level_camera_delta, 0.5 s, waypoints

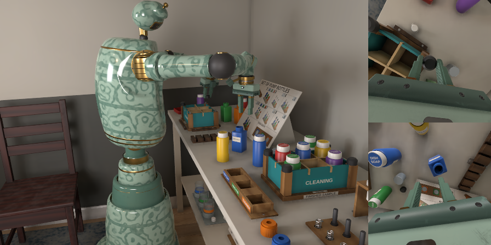R 254 334 1346, -1 100 0, -65 0 76, 40. L 130 380 1967, -15 95 26, 85 -1 53, 30. Base. Camera 1325, -1 27 96, 100 4 0

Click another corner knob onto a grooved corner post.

R501501500500500500500 L490506488499493501490 B500500500
